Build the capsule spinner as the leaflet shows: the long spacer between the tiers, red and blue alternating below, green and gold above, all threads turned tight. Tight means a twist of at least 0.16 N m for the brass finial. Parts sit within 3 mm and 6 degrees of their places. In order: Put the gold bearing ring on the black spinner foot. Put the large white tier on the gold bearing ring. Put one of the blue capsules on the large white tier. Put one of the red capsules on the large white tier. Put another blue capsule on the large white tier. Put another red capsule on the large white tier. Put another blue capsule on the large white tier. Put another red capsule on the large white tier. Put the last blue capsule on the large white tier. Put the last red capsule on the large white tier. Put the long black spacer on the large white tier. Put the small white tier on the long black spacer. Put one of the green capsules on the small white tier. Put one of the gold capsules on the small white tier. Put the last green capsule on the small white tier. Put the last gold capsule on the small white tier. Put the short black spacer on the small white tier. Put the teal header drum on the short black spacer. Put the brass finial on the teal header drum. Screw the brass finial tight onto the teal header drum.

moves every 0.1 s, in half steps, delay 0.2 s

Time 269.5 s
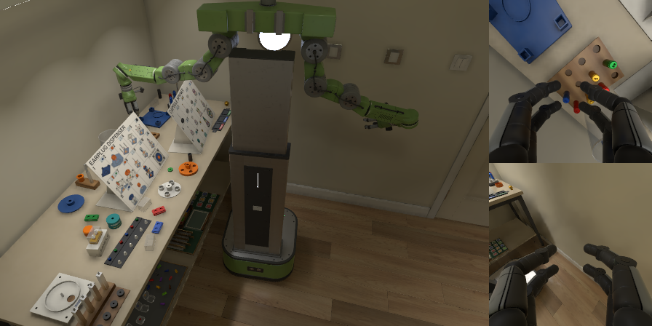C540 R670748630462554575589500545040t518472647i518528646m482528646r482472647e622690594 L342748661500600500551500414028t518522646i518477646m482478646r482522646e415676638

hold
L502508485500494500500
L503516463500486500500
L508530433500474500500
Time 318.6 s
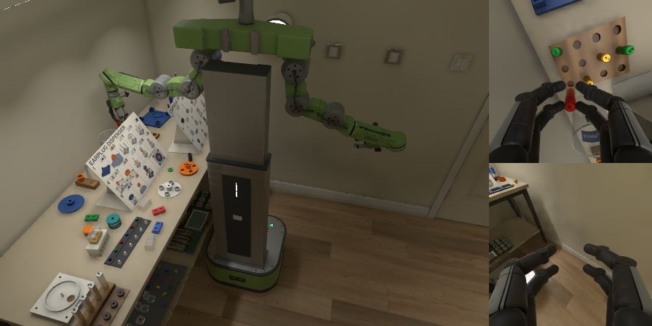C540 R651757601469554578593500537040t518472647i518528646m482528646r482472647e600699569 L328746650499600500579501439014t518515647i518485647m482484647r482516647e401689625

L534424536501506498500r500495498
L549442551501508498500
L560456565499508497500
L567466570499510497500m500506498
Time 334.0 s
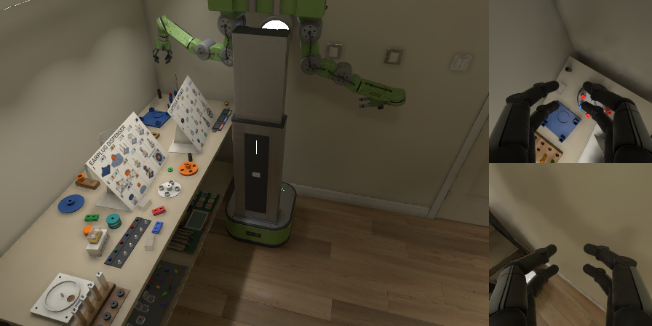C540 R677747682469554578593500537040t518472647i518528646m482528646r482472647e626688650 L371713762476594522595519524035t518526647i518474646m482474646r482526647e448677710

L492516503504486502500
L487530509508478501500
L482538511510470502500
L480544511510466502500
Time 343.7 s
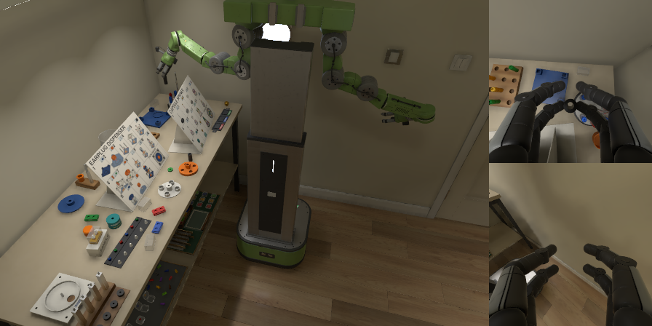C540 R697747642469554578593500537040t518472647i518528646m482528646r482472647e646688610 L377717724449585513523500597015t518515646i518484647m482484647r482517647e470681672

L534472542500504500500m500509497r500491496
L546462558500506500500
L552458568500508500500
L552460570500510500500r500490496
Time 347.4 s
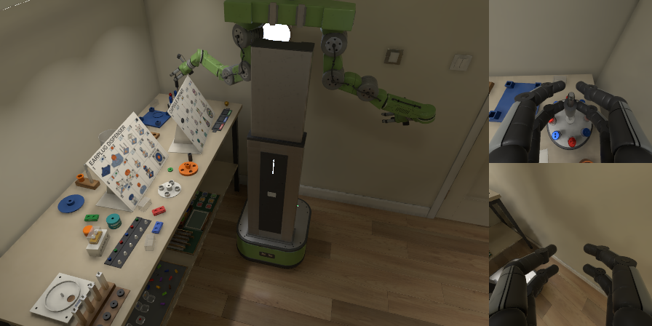C540 R697747642469554578593500537040t518472647i518528646m482528646r482472647e646688610 L390735746424560526533500595015t518515646i518484647m482484647r482516647e486697670

L498578499
L498568499r500487495
L498550499
L499530497r500487495
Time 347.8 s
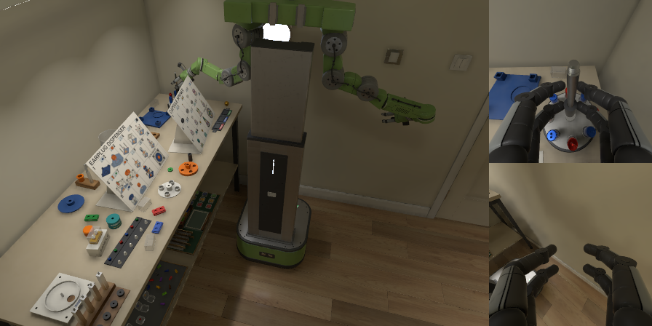C540 R697747642469554578593500537040t518472647i518528646m482528646r482472647e646688610 L390750747425562525532500595015t518515646i518484647m482484646r482516647e485700672

L499516497t500503500i500497500m500508496r500490495
Lt500509500i500491500m500501497r500497496
L499502497t500510500i500490500m500498498r500500497
Lm500497498r500502497
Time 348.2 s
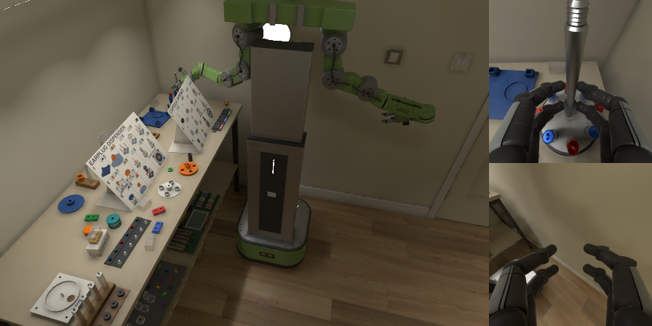C540 R697747642469554578593500537040t518472647i518528646m482528646r482472647e646688610 L390754746425561526533500595020t518518646i518482647m482483645r482516646e484701672

Lm500496500r500503499
Lm500494501r500504500
Lm500494502r500506502
Lm500495502r500506502
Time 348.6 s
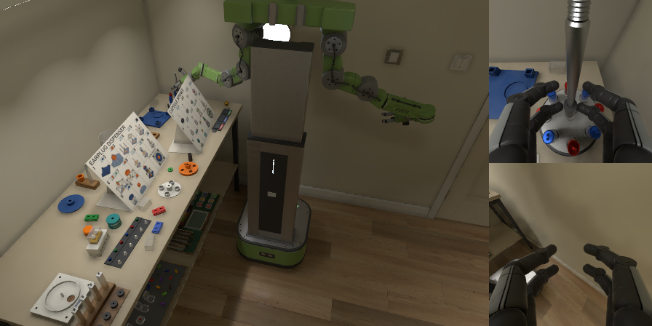C540 R697747642469554578593500537040t518472647i518528646m482528646r482472647e646688610 L390755746425561526533500595035t518526646i518474647m482479644r482519644e484701672

Lr500505502
hold
hold
L498492499
L498482499
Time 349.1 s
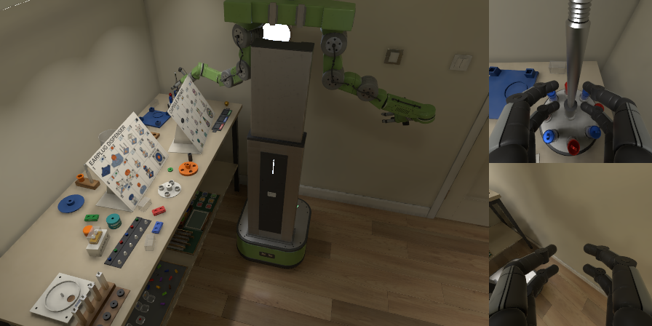C540 R697747642469554578593500537040t518472647i518528646m482528646r482472647e646688610 L390755746425561526533500595035t518526646i518474647m482475646r482525646e485701672

L496460500500502500500
L489442504500504500500t500502500i500498500m500497500r500502500
L474426514498510499500
L461422522498516499500m500498500
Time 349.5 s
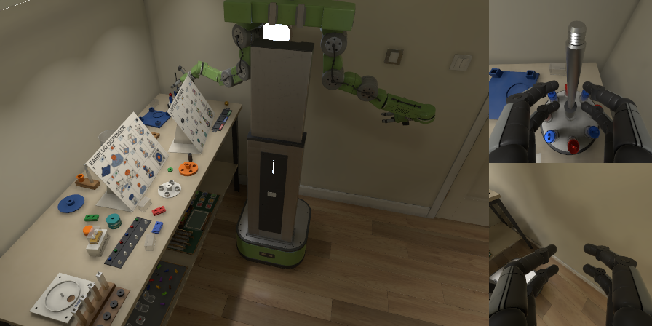C540 R697747642469554578593500537040t518472647i518528646m482528646r482472647e646688610 L389749747426561526534500594035t518526646i518474647m482475646r482526646e485699672

L454418529498520499500r500501500
L454422529497524501500
L471434520497528501500
L492448507497532501500
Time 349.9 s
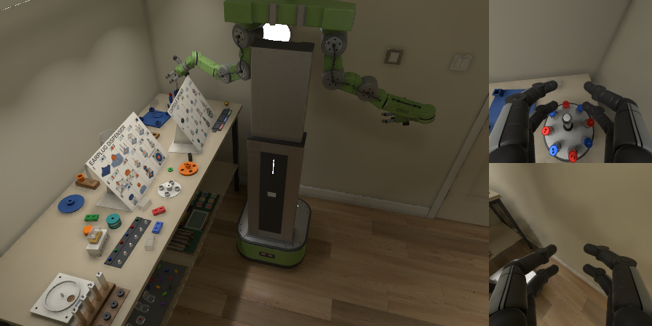C540 R697747642469554578593500537040t518472647i518528646m482528646r482472647e646688610 L382733752429562534544501590039t518528646i518472647m482472646r482527646e478693675

L512460499497536501500
L521464497497538501500
L526470492496538500500
L527470495496538498500
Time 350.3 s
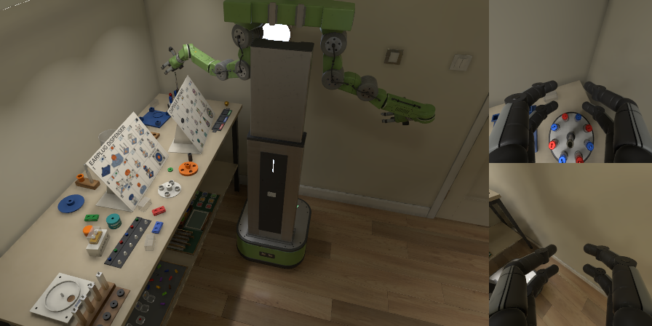C540 R697747642469554578593500537040t518472647i518528646m482528646r482472647e646688610 L381723754438562548564504577039t518528646i518472647m482472646r482528646e477691672

L525472494496538498500
L524472496496540500500
L527472495496540500500
L533472491496538498500
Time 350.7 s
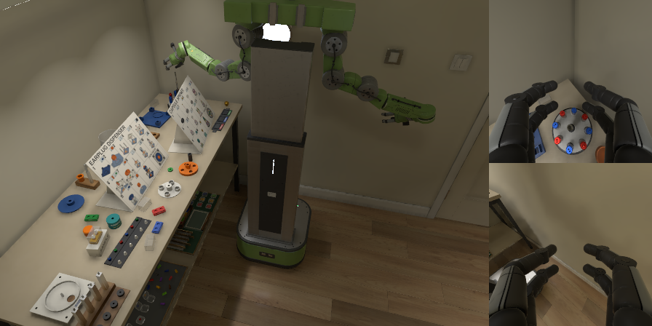C540 R697747642469554578593500537040t518472647i518528646m482528646r482472647e646688610 L387717754453564561582506557039t518528646i518472647m482472646r482528646e476689669

L550474481498538499500
L568478472496540500500
L585480464496540500500
L593482459496540500500
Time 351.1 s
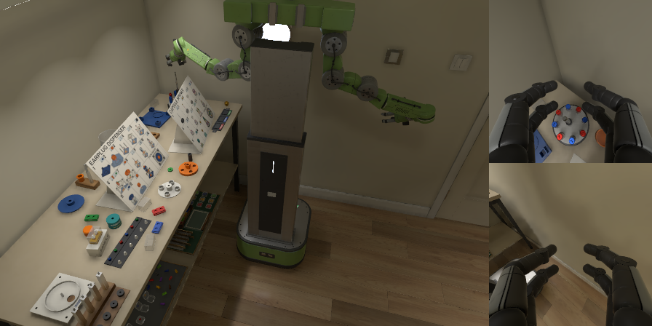C540 R697747642469554578593500537040t518472647i518528646m482528646r482472647e646688610 L396711752470565570594508532039t518528646i518472647m482472646r482528646e478688665

L596484458495540498500
L595484460495540498500
L593486459495540498500
Re500498500 L590488462495538498500e529506480
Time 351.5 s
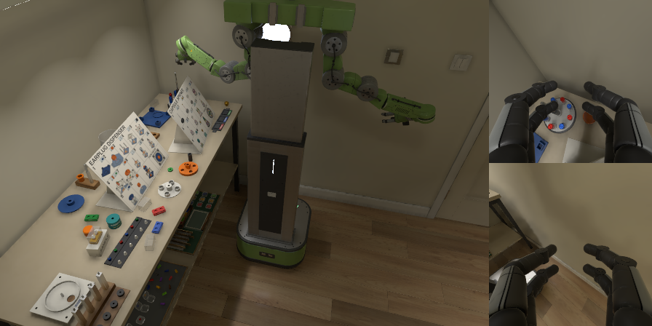C540 R697747642469554578593500537040t518472647i518528646m482528646r482472647e646688610 L416707744490567574599510505039t518528646i518472647m482472646r482528646e486688659

L571490469496530498500e519508487
L549494479496522498500e512502492
L523498488e503494497
L506500496e499496502
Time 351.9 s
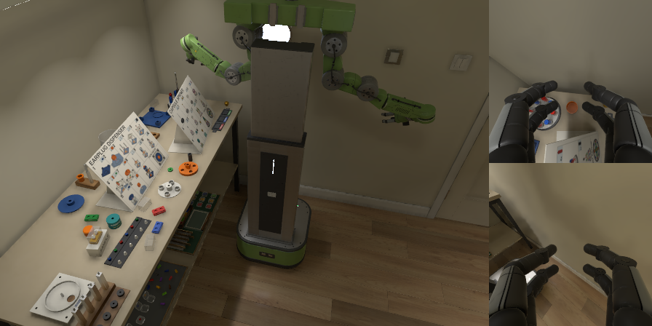C540 R697747642469554578593500537040t518472647i518528646m482528646r482472647e646687610 L434704737506568573598511482039t518528646i518472647m482472646r482528646e491689655

L498502499e497498501
Le497500501
hold
hold
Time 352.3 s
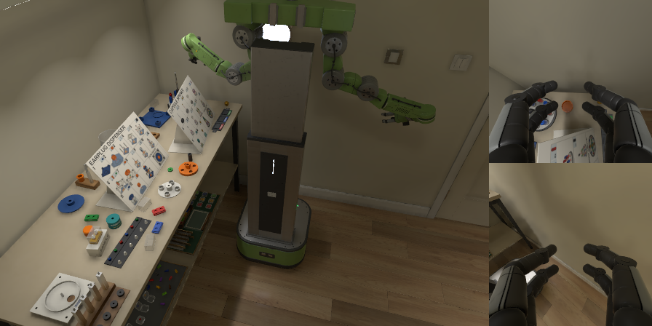C540 R697747642469554578593500537040t518472647i518528646m482528646r482472647e646687610 L436704736509569572597510478039t518528646i518472647m482472646r482528646e491688655

hold
L498502499
hold
hold
hold
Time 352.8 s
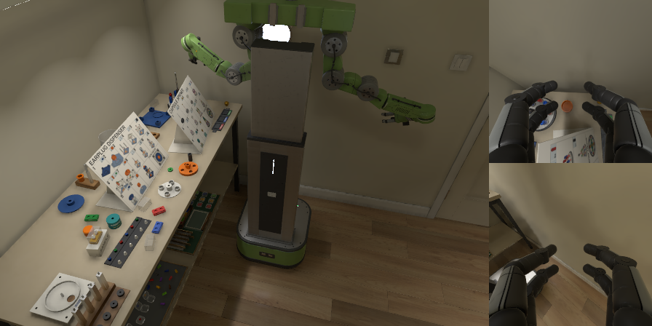C540 R697747642469554578593500537040t518472647i518528646m482528646r482472647e646687610 L435704736509569572597509478039t518528646i518472647m482472646r482528646e491688655

B498500503
B492502510
L499500497 B482505521
B472507533
B463508545
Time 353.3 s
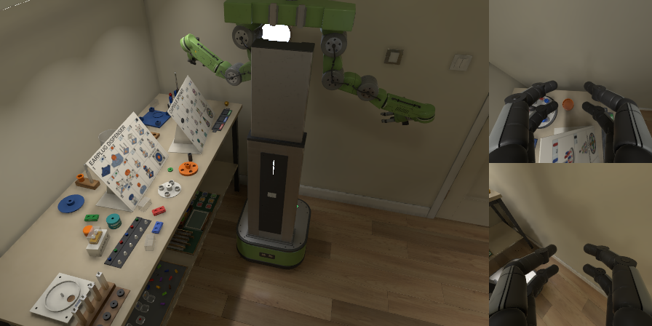C540 R695748644466554577592500540040t518472647i518528646m482528646r482472647e644687609 L431704731507570571598510481039t518528646i518472647m482472646r482528646e489688650

B455510555
B448511563
B442512570
B437512576
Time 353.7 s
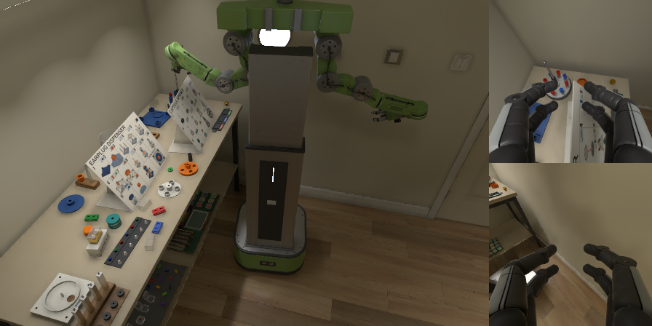C540 R680747648455554572585500553040t518472647i518528646m482528646r482472647e636687608 L406704695496569572599509496039t518528646i518472647m482472646r482528646e476688625

B434513580
B432513582
B432513582
B433513581
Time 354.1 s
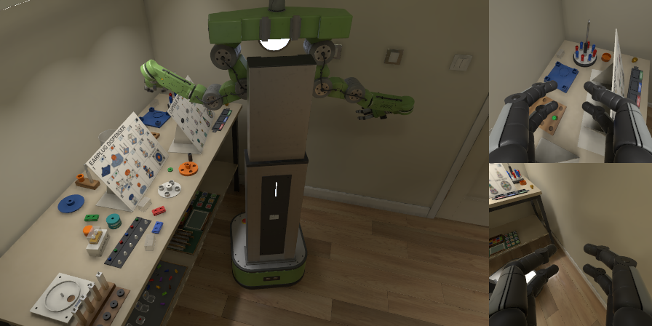C540 R658747653440554560571500571040t518472647i518528646m482528646r482472647e624687603 L381704636480569569598509518039t518528646i518472647m482472646r482528646e464688583

B436513578
B440512573
B445511567
B452510558
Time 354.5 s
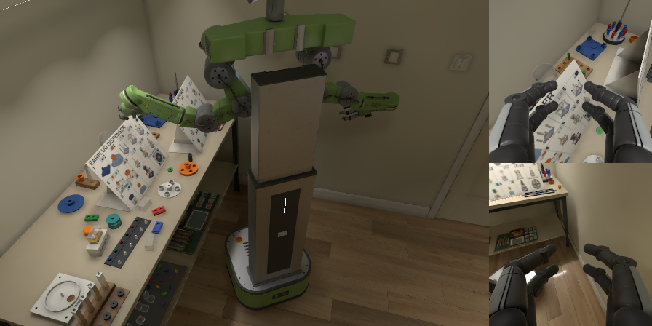C540 R635746651429554545553500585040t518472647i518528646m482528646r482472647e614687595 L369704572465569564591509540039t518528646i518472647m482472646r482528646e462688541

B460509549
B469507539
B478505527
B488503515
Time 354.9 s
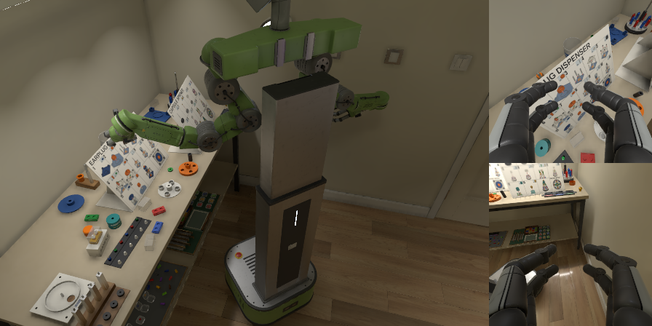C540 R622746647423554534540500592040t518472647i518528646m482528646r482472647e608687589 L370704530456569558584509553039t518528646i518472647m482472646r482528646e466688513

hold
hold
hold
hold
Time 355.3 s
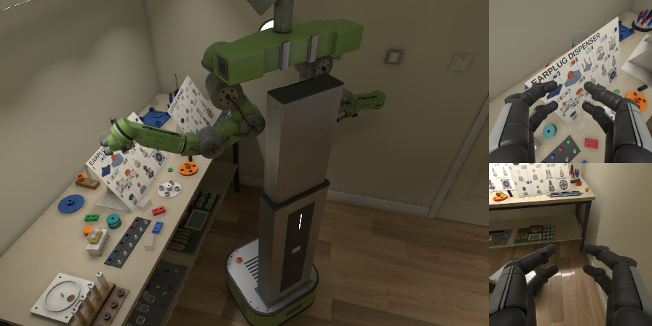C540 R619747647422554532537500593040t518472647i518528646m482528646r482472647e607687588 L370704524455569556583509555039t518528646i518472647m482472646r482528646e467688508

hold
hold
hold
hold
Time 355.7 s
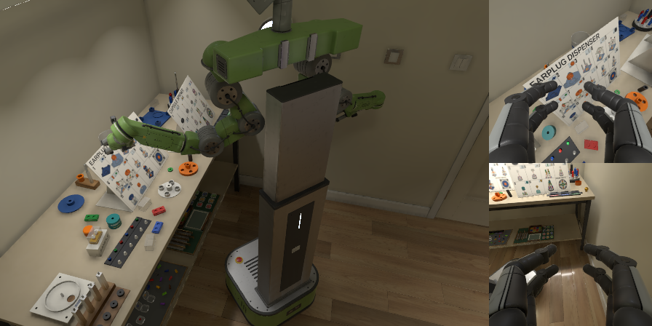C540 R619747647422554532537500593040t518472647i518528646m482528646r482472647e607687588 L370704524455569556583509555039t518528646i518472647m482472646r482528646e467688508

hold
L503510503500506500500
L511520507499514498500
L520534510497524499500
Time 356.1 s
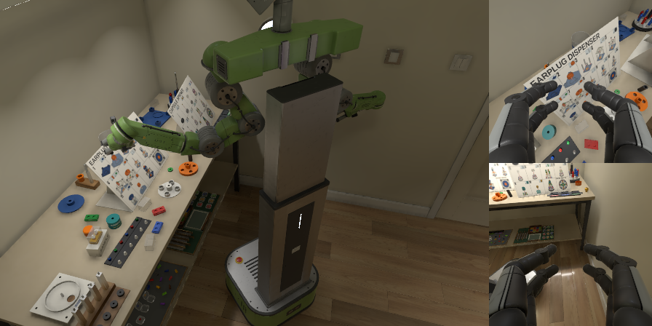C540 R619747647422554532537500593040t518472647i518528646m482528646r482472647e607687588 L370705524456569557584509554039t518528646i518472647m482472646r482528646e467688508

L528546514497530499500
L531556517497534499500
L532558519497538497500
L532556519497538497500
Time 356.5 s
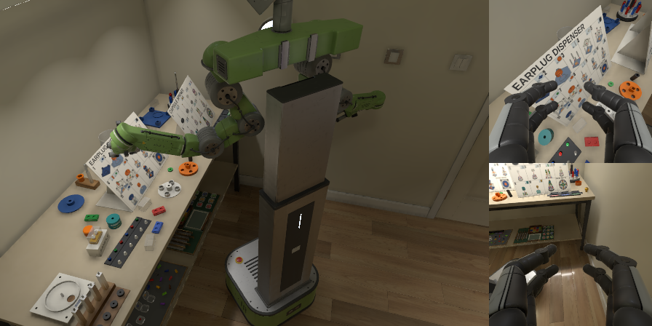C540 R619747647422554532537500593040t518472647i518528646m482528646r482472647e607687588 L376714527468571563593509536039t518528646i518472647m482472646r482528646e467690508

L532556519497538497500
L532556519497538497500
L532556519497538497500
L532554519497536497500
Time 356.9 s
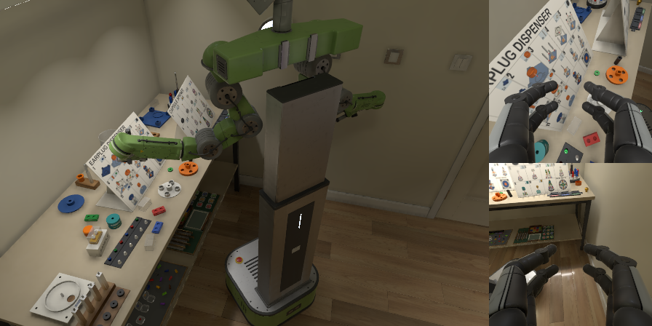C540 R619747647422554532537500593040t518472647i518528646m482528646r482472647e607687588 L383725532487573567599508510039t518528646i518472647m482472646r482528646e465691508

L532556519497536497500
L532556519497536497500
L531554517497538497500
L534554518497538499500
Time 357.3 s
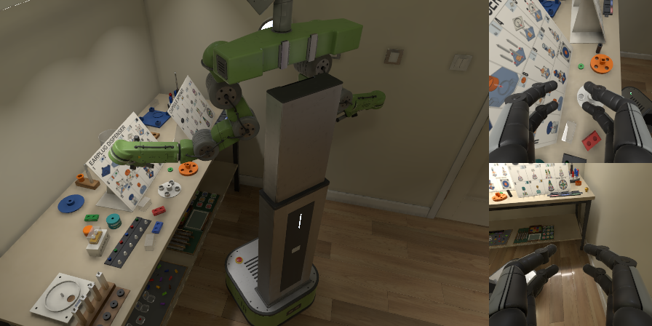C540 R619747647422554532537500593040t518472647i518528646m482528646r482472647e607687588 L391737536507574567598506483039t518528646i518472647m482472646r482528646e462693509

L534556518497536499500
L534556518495536498500
L531554517495538498500
L531556517497538497500
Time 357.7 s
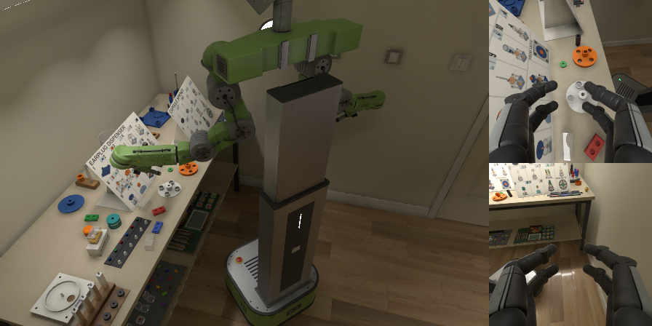C540 R619747647422554532537500593040t518472647i518528646m482528646r482472647e607687588 L398749540525575561590504457039t518528646i518472647m482472646r482528646e459695510

L532556519497536499500
L532554519497536499500
L531550517496534499500
Re500498500 L524540513496526499500e491520512
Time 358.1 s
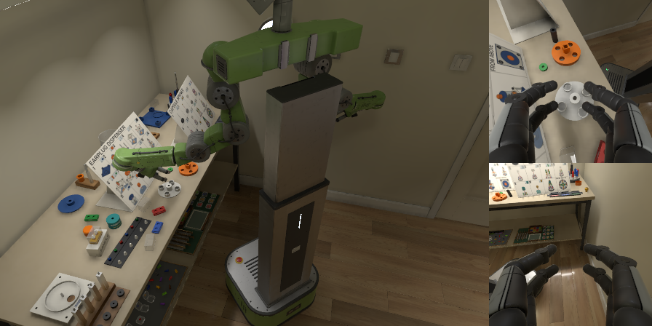C540 R619747647422554532537500593040t518472647i518528646m482528646r482472647e607687588 L405761544541576550576502435039t518528646i518472647m482472646r482528646e455698512

L516526509497518499500
L510514503
L504506501
hold
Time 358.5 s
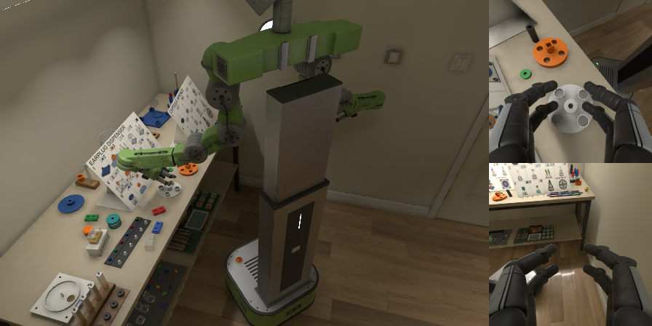C540 R619747647422554532537500593040t518472647i518528646m482528646r482472647e607687588 L409767546549577542565500424039t518528646i518472647m482472646r482528646e453701514

hold
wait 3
L499498498
hold
hold
